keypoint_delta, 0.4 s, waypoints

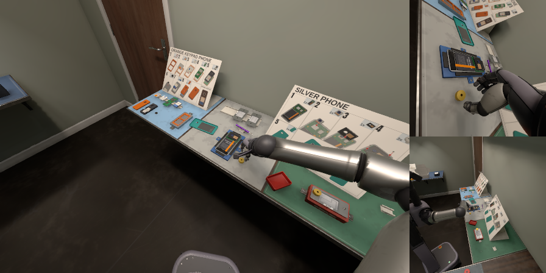R 173 523 378, 0 100 0, -1 0 100, 38, tips 12 14 104, 18 65 105, 3 65 106, -10 65 103. Base. Camera 586, 0 73 68, 100 0 0

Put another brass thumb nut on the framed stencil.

R497549502499500505497500496t499499500i500499500m500499500r500500500 B500500500
